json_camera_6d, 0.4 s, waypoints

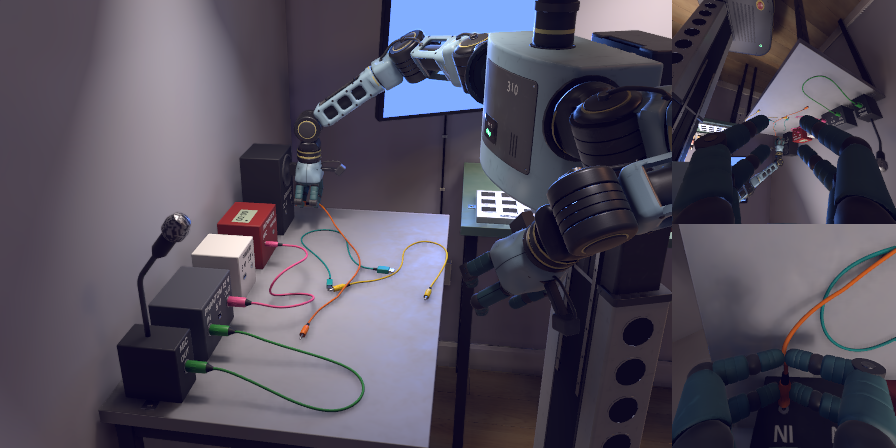R -67 -37 1754, -1 91 41, -14 41 -90, 0, tips 19 -7 108, 19 8 108, -19 11 108, -19 -10 108. L 196 82 843, -21 43 88, -94 15 -29, 31, tips 19 24 131, 19 -23 131, -19 -23 131, -19 24 131. Base. Camera 717, -2 -91 -41
{"right": {"position": [-0.067, -0.037, 1.754], "rotation": [0.990, 0.065, -0.124, -0.139, 0.409, -0.902], "gripper": 0.000, "thumb": [0.019, -0.007, 0.108], "index": [0.019, 0.008, 0.108], "middle": [-0.019, 0.011, 0.108], "ring": [-0.019, -0.010, 0.108]}, "left": {"position": [0.196, 0.082, 0.843], "rotation": [0.255, 0.893, -0.372, -0.945, 0.148, -0.292], "gripper": 0.031, "thumb": [0.019, 0.024, 0.131], "index": [0.019, -0.023, 0.131], "middle": [-0.019, -0.023, 0.131], "ring": [-0.019, 0.024, 0.131]}, "base": [0.000, 0.000, 0.000]}

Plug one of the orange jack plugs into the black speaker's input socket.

{"right": {"position": [-0.081, -0.038, 1.756], "rotation": [0.990, 0.064, -0.124, -0.139, 0.408, -0.902], "gripper": 0.000, "thumb": [0.019, 0.004, 0.099], "index": [0.019, -0.009, 0.094], "middle": [-0.019, -0.005, 0.094], "ring": [-0.019, 0.005, 0.095]}, "left": {"position": [0.197, 0.082, 0.842], "rotation": [0.254, 0.893, -0.372, -0.945, 0.147, -0.293], "gripper": 0.031, "thumb": [0.019, 0.023, 0.131], "index": [0.019, -0.024, 0.131], "middle": [-0.019, -0.024, 0.131], "ring": [-0.019, 0.024, 0.131]}, "base": [0.000, 0.000, 0.000]}
